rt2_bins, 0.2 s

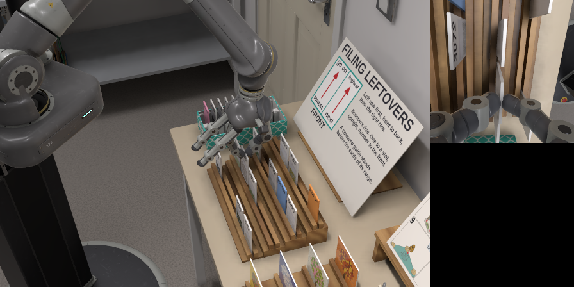R 452 329 924, -7 -8 -99, -65 -75 10, 0, tips 0 -14 175, 30 122 159, 0 9 178, -30 122 159. Base. Camera 1039 -619 1946, -43 61 -67, 84 54 -5

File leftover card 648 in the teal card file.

0 128 128 160 128 128 128 255 128 130 127 128 125 130 128 126 127 128 124 131 128 128 128
